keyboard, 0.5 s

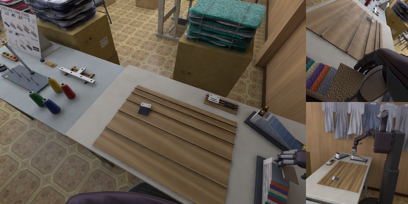R 487 545 93, -3 100 -7, -82 1 57, 64, tips 10 -5 104, 18 71 105, 4 71 105, -10 73 102, -23 73 92. Base. Head 15 54. Camera 1437, 0 81 58, 100 0 0

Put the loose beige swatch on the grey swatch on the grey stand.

> d3 f5 w1 i5 q6 j8 x1
